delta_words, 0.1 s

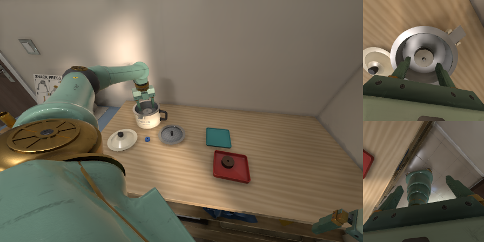R 348 388 26, 0 100 0, 67 0 -74, 110. L -201 471 642, -1 100 0, 92 1 39, 64. Base. Head 48 42. Camera 577, 0 67 74, 100 0 0

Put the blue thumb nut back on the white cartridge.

R right 0 L right 3 up 28 near 25 ccw 5 B500500500 E499500
